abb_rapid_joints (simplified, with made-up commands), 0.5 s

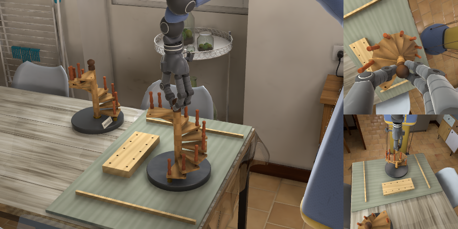R joints 122 22 -115 108 -67 27 8, 699 -25 1045, -5 4 -100, -97 23 6, 14, tips 0 -18 176, 15 18 178, -15 17 178. Torso joints 651. Base. Camera -166 1087 1735, 55 -69 -46, -79 -61 -3
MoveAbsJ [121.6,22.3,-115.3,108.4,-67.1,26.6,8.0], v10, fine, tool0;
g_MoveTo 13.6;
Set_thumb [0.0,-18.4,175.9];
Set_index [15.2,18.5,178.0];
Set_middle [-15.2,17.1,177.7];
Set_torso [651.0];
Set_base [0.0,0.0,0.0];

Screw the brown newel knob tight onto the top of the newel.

MoveAbsJ [118.1,25.6,-109.7,110.8,-70.5,21.4,63.5], v50, fine, tool0;
g_MoveTo 0.4;
Set_thumb [0.0,-8.2,172.1];
Set_index [15.2,9.5,175.0];
Set_middle [-15.2,10.2,175.3];
